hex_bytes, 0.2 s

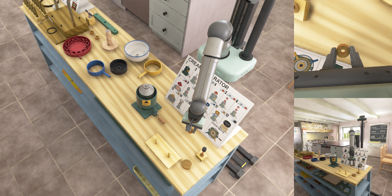R 246 1179 673, -1 100 0, -92 0 39, 29. Base. Camera 2049, 0 80 60, 100 0 0

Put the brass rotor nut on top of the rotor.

78297D6EF80480F653FFF800800800
